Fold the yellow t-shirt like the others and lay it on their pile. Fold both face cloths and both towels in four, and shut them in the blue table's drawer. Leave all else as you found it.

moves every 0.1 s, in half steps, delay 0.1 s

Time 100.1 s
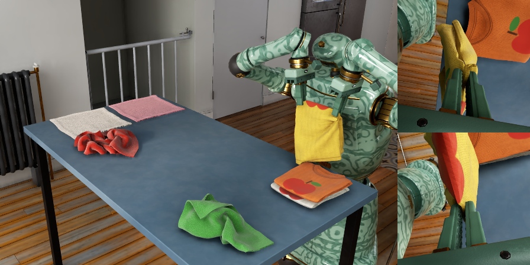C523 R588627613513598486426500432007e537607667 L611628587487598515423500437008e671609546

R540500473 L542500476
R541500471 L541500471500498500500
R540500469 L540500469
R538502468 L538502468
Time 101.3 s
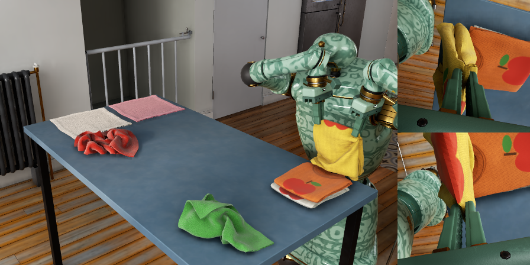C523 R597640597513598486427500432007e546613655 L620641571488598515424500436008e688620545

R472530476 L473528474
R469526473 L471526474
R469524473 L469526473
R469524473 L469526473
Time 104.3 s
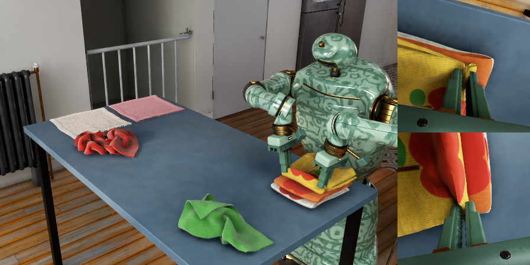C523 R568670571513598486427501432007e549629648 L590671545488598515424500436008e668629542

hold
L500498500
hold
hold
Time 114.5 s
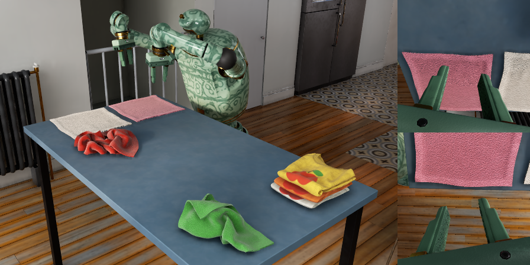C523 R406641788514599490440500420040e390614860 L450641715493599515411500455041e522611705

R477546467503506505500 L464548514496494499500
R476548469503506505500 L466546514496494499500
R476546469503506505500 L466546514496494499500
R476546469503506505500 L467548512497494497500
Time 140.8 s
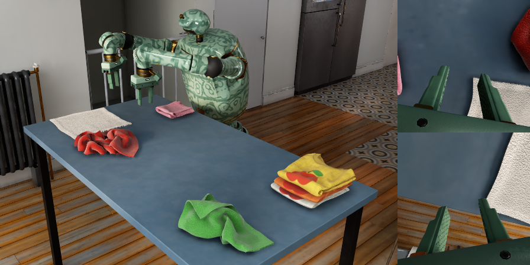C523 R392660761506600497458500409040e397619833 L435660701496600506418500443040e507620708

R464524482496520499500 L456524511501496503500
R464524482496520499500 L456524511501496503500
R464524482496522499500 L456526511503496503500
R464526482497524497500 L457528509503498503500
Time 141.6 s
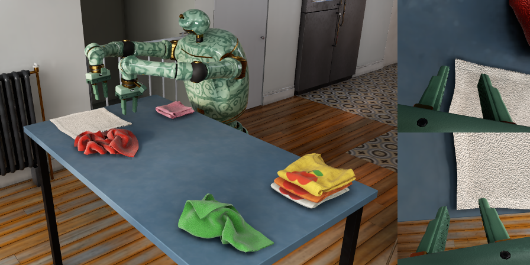C523 R378671754510599491430500428040e399626826 L418672705492599510421500439040e493627716

R491540495500510500500 L480542508
R493544496 L484546510
R497544495 L487544506
R499536496 L492538506
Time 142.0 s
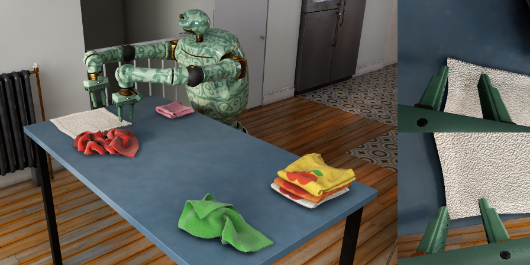C523 R376682752510599491426501433040e400633824 L414683707492599511421500439040e488633719

R501526498 L495526503
R502512501 L499512502
R502504501
L500504500
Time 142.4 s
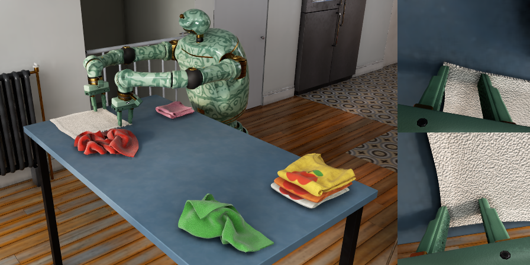C523 R376685752509599490426500433040e400635824 L413686707492599511421500439040e488635719

hold
R500504500500500500490 L500504500500500500490
hold
R500506500 L500504500500500500496
R500506500500500500497
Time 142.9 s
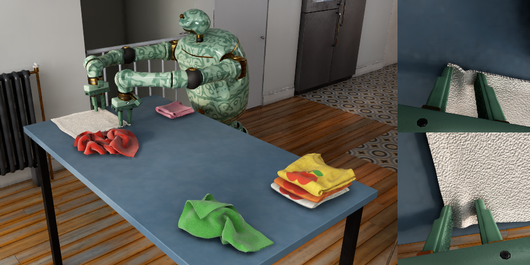C523 R376685752509599490426500433030e400635824 L413686707491599511421500439029e488635719

hold
hold
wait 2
R502506501500500500490 L502504501502500501490
hold
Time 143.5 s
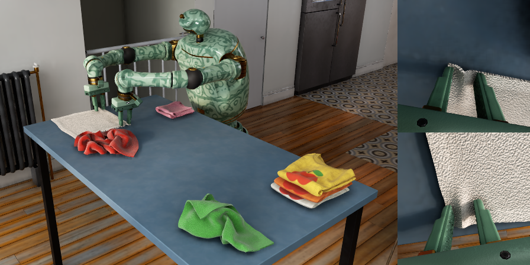C523 R376685752509599490426500433018e400635824 L413686707491599511421499439029e488635719

L500504500501500498497
hold
hold
hold
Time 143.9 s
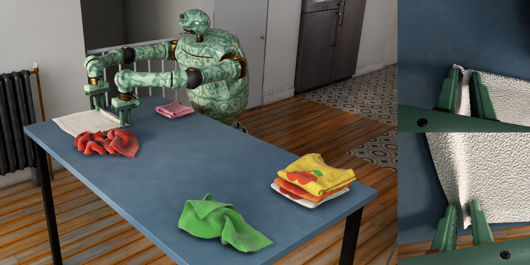C523 R376685752508599490426500433018e400635824 L413686707492599511421500438017e487635719

R500506500501500498491 L500504500500500500492
R500506500501500498491 L500504500500500500492
L502504501500500500495
hold
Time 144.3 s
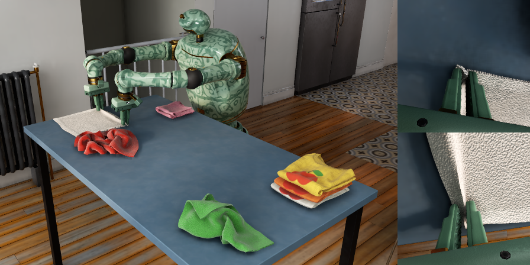C523 R376685752509599490426500433009e400635824 L413686707491599511421500438004e488635719

hold
hold
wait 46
R505496504 L505494504
R512486508 L512482508
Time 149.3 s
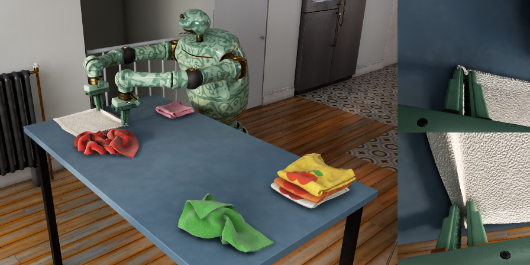C523 R376685752509599490426500433008e400635824 L413686707491599511421500439004e488635718

R525476519 L528472517
R539468527500500500495 L540468526
R548474532 L547474530
R551482531e477504545 L551482531
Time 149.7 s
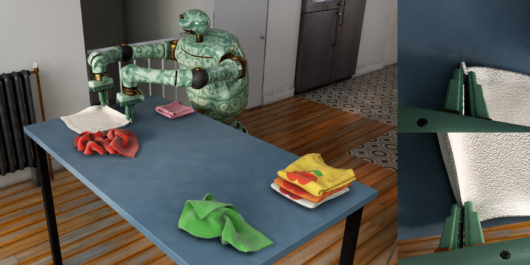C523 R384679757509599490426500433004e395632833 L420680712491599510421499438004e497633712

R550486533 L553486532
R550486533 L552486534
R550486533 L550484533
R550486533 L550484533
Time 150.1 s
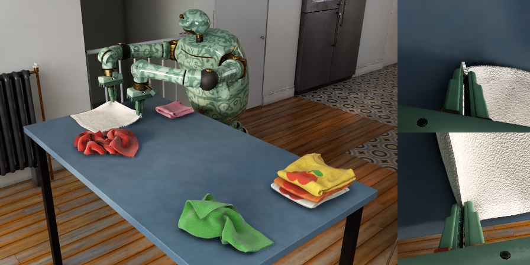C523 R394676764508599490426499433004e391633841 L431677719491599511421500438004e507633706

R550484535 L550482533
R547482536 L548482534
R545480536 L547482536
R545480536501500498500 L547480536
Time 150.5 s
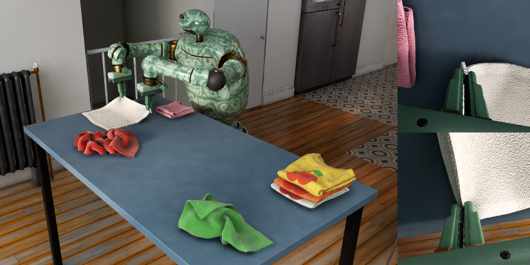C523 R403673770508599490426499433004e389633846 L440674725491599511421500438004e513632703

R545480536 L545480536
R543480535 L543480535
R535484528 L534484530
R527486521 L525488521
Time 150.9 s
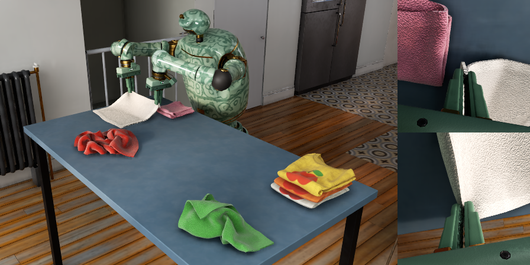C523 R413669778509599490426500433004e388632851 L450670733491599511421500438004e520631701

L513494511
R505498504
hold
hold
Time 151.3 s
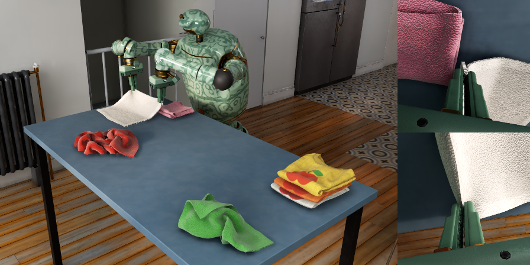C523 R415668779509599490426500433004e388631852 L452669735492599511421500438004e521631701

hold
R493494496 L495494496
R483490488 L487490489
R473488481 L476488482
R466486474 L468486475
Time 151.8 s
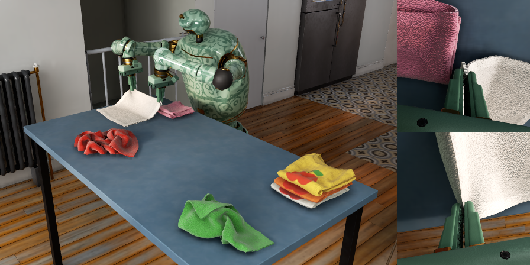C523 R412667778509599490426500433004e388630850 L449668733492599511421500439004e519629702

R462488469 L465488472
R462492469 L465492472
R461498471 L463496471
R461500471 L463500471
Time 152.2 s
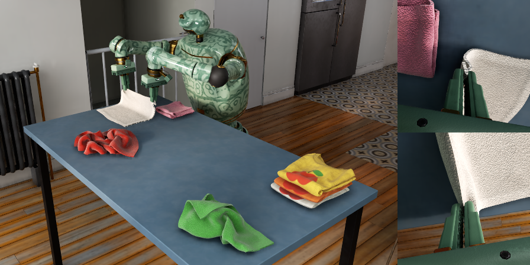C523 R404665771510599490426501433004e390628846 L442666727492599512421501439004e514627704

R461502471 L463504471
R461504471 L463506471
R462508469 L463508471
R461512471 L463512471
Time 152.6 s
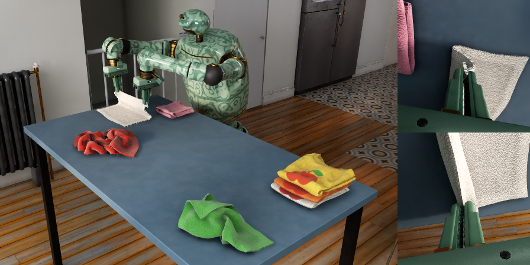C523 R396666765510599490426501433004e392627840 L434667720492599512421501439004e508627707

R464520474 L466520474
R468526475 L469526478
R471530478 L471530478
R473534481 L473534481
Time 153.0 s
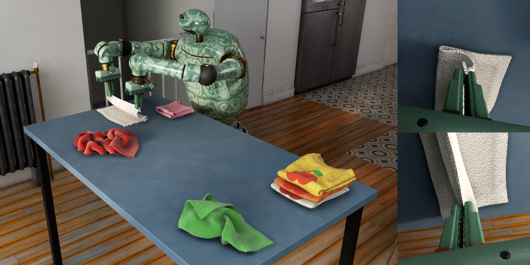C523 R388671758510599490426501433004e394629834 L426672715492599511421501439004e501629709

R476538482 L476538484
R478538484 L482538486
R485532489 L487532489
R491524495 L491524495
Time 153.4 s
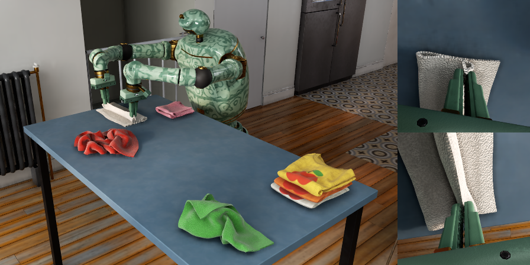C523 R383679755510599490426501433004e397633829 L421680711492599511421501439004e497633712

R496512499 L496512499
hold
hold
hold
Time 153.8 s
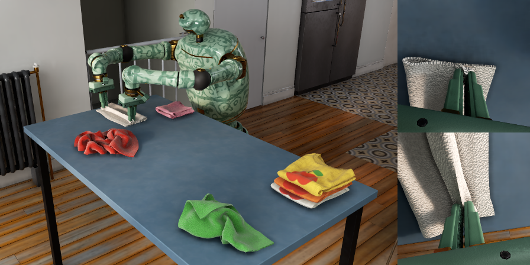C523 R382682754510599490426500433004e397634829 L420683711492599511421500439004e497634712

hold
R505492504 L505492504
R510486507 L508484507
R515478513 L511476510
R520472517 L517474514
R525472521 L520474515
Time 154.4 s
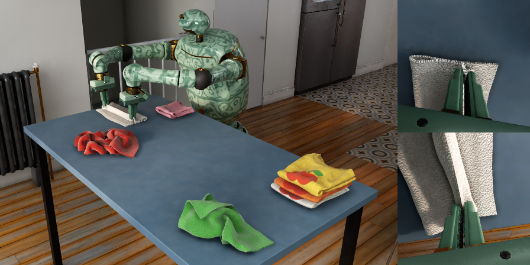C523 R383679755509599490426500433004e396633831 L422680712492599511421500438004e498633711

R528478524 L520476517
R529486526 L521482519
R529492526 L521488519
R526498523 L518494514
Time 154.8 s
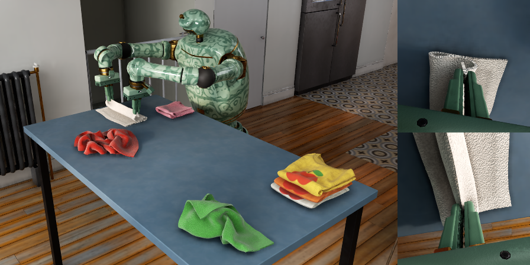C523 R390675761509599490426500433004e392631839 L426675716491599511421500438004e503631708

R520502517 L512500508
R505514504 L500514500
R490524493 L490526493
R482526486 L482530486
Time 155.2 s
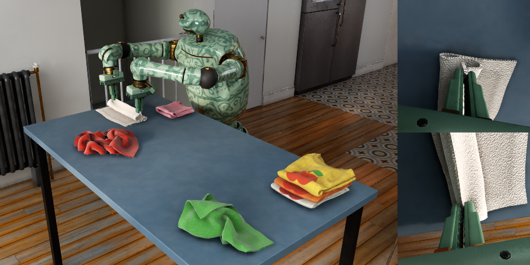C523 R392677763509599490426500433004e391633840 L428677717492599511421500439004e503632708

R478522483 L480526483
R482516486 L485518487
R487512489 L490512491
L496504494
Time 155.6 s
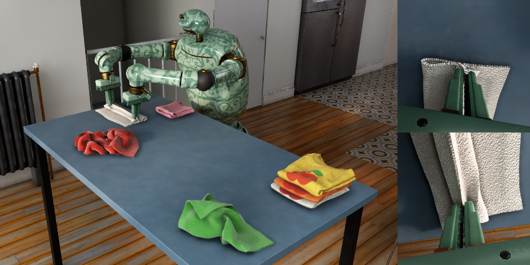C523 R388681760510599490426501433004e393635836 L424682714492599511421500439004e500634710

R499502497
R500500500 L500500500
L500500500
hold
hold
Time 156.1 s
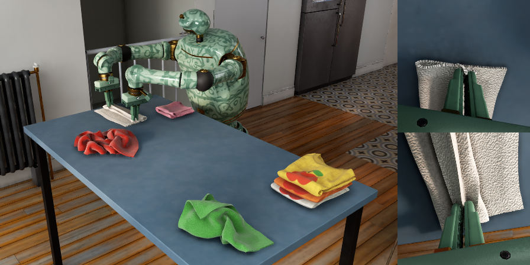C523 R387682759509599490426500433004e393635836 L423683713492599511421500439004e500634710

R500488500 L502488501
R499476497 L503476503
R501462498 L508462507
R502454501 L514454509
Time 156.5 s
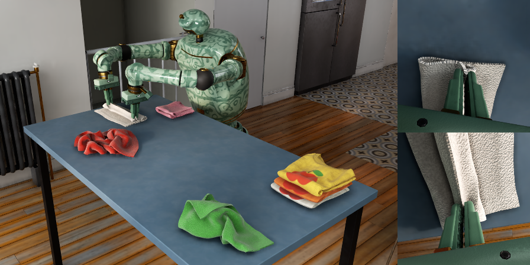C523 R387679759509599490426500433004e393633835 L424679713492599511421500438004e500633710

R507454504 L520452515
R513458511 L525458521
R523464520 L530466524
R531470527 L533472528
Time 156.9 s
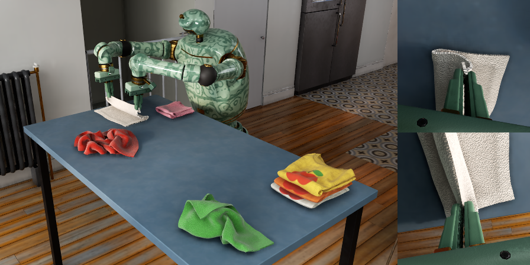C523 R390669761509599490426500433004e393627837 L429669717491599511421500438004e505627708

R536478531 L535476528
R538482533 L536480531
R540488534 L536488531
R541494534 L538494533
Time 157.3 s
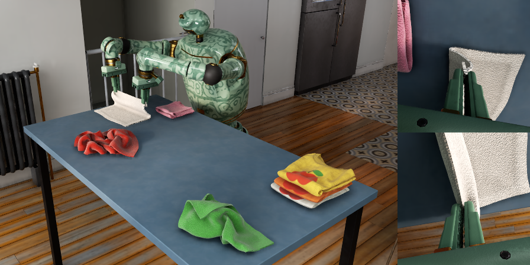C523 R397665767509599490426500433004e391626842 L435666723491599511421500438004e509626706

R541500534 L540500534
R540506534 L542506532
R540512534 L540510532
R536514531 L536514531
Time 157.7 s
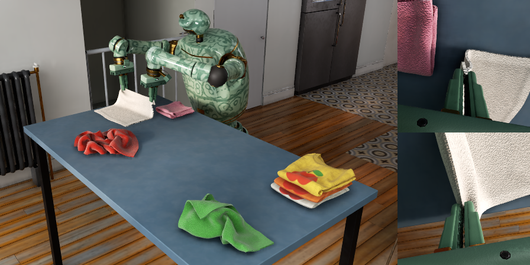C523 R406666775509599490426500433004e388628850 L445667731491599511421500438004e516628703

R530514524 L529514526
R522512517 L522512517
R511506510 L512506508
hold
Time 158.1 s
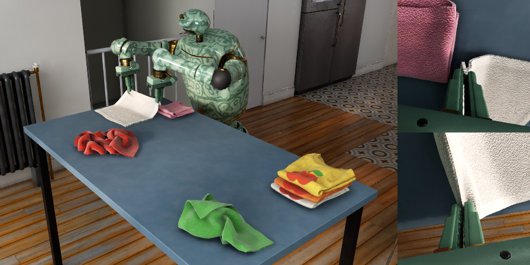C523 R411669778509599490426500433004e388631852 L449669735492599511421500438004e519630702

hold
hold
hold
R493500496 L497498497
R487500489 L490498493
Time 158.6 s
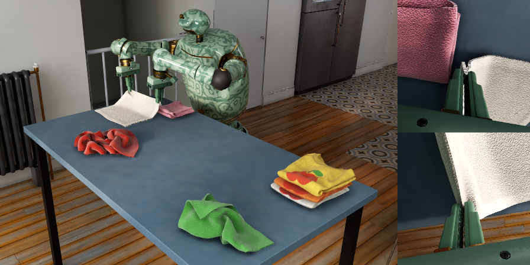C523 R410669778509599490426500433004e388631852 L449669734492599511421500438004e519630702

R478502483 L483498486
R472502476 L478498483
R469500473 L475496479
R468500475 L472496476
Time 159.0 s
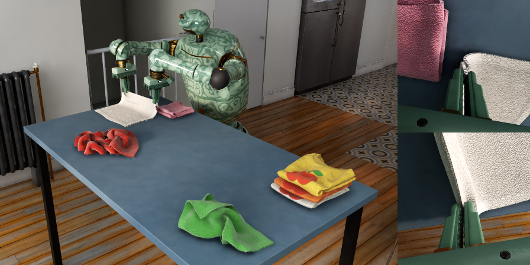C523 R405669774510599490426501433004e388630850 L445669731492599511421501439004e517630702

R470498476 L470498476
R472498476 L470500476
R472498476 L471500474
R474500477 L471500474
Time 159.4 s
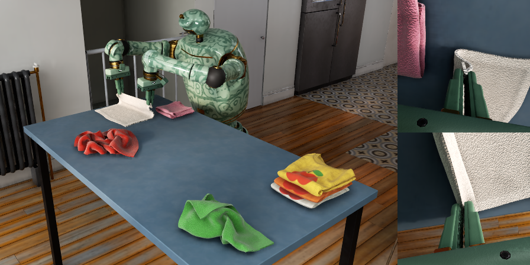C523 R399669768510599490426501433004e390629845 L439669726492599511421501439004e513629704

R473506479 L470506476
R475514479 L472514476
R476520482 L474520477
R478522483 L475522479
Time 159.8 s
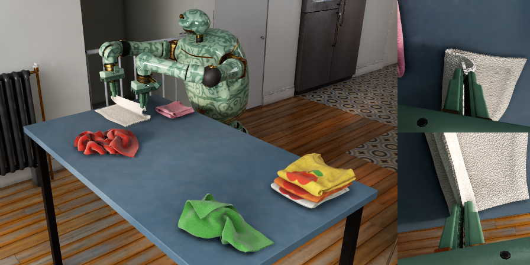C523 R393672763510599490426501433004e392630840 L431672720492599511421501439004e507629707

R478522483 L476526482
R480524485 L478528483
R482526486 L480528483
R483526486 L482528486
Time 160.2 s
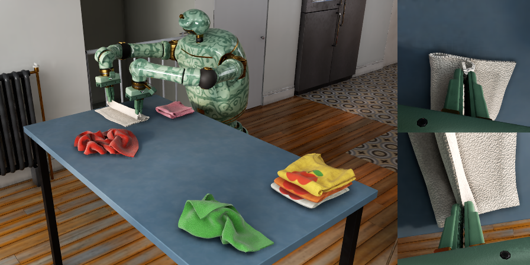C523 R388678759510599490426501433004e393632836 L426678716492599511421501439004e503632708

R489522490 L487524489
R491516495 L492518491
R497508497 L497510497
hold
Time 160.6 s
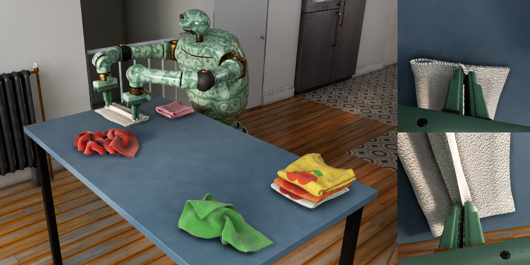C523 R386682758510599490426500433004e394634834 L424683714492599511421500439004e501634709

hold
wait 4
L501498498
hold
hold
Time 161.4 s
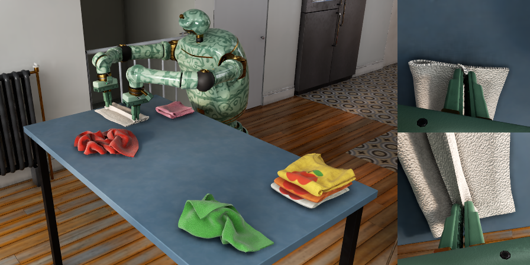C523 R386682758509599490426500433004e394634834 L424682713492599511421500438004e501634709

hold
R496500499497500501520 L498498499499500502521
R493500496497500503500 L495498496497500503500
R493498496497500503500 L494498494497500503500
R496496494497500503500 L494496494497500503500
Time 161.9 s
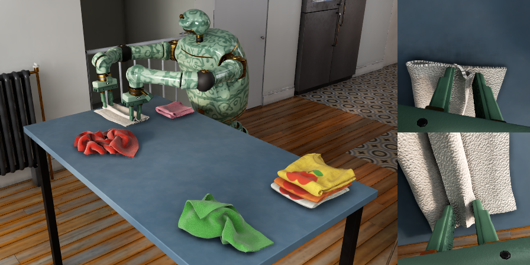C523 R385682757508599489426499433024e394634834 L423682713490599510421498439025e501634709

hold
R500498500499500502500
hold
hold
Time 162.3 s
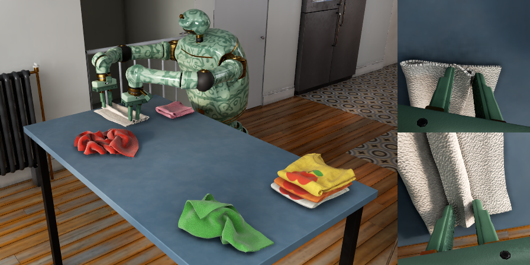C523 R384682756507599488426497433024e394634834 L423682712489599509421497439025e501634709

R494498494497500503500 L492498493496500505500
R484498484493500508500 L482498486493500508500
R472496476490498511500 L473496479492500512500
R464494469487498515500 L467494472489500515500
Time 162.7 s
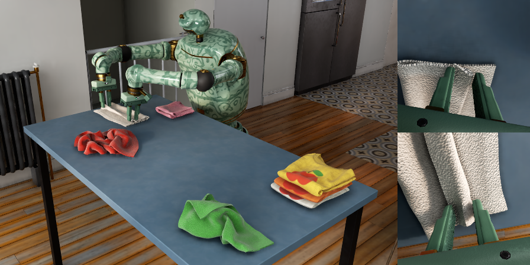C523 R382681754503599484426492433024e394635833 L420682710485599506421492439025e500635710

R460492466484500516500 L465492472486500517500
R464490469484500516500 L470490476489500515500
R476478484490496511500 L485478482493500510500
R492464498496490505500 L501466490496502505500
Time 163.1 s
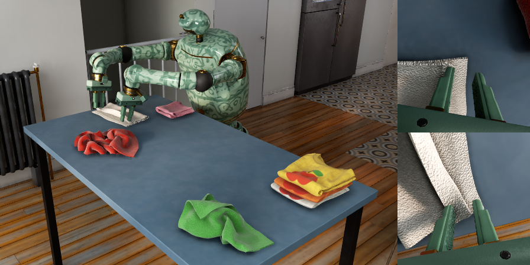C523 R374680748494597475428479434024e395635831 L414681705476597499423480440025e499635710

R503454505500490500500 L509458497497504501500
R506454508501490498500 L515456500500504500500
R505460510503486499500 L517458499501502498500
R507468511504482499500 L520462498501502496500
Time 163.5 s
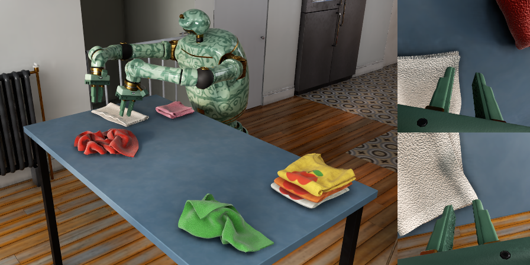C523 R374671748494596474434477429024e395629832 L415672703474596498422477442025e501630710

R511476510506476502500 L520470498504502495500
R513482511510470503500 L521476499504502493500
R515486513510468503500 L526478498503502490500
R517486514510468503500 L530476497503502490500
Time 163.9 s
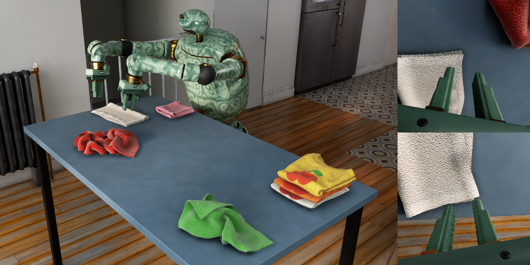C523 R376667750497597478447480418024e396626831 L419666702477597500420481443025e502627709

R520486517510468503500 L535476496505502491500
R524486516510466503500 L539476496504502493500
R525488519510466503500 L542476495502500492500
R527488519510468503500 L543476497503502490500
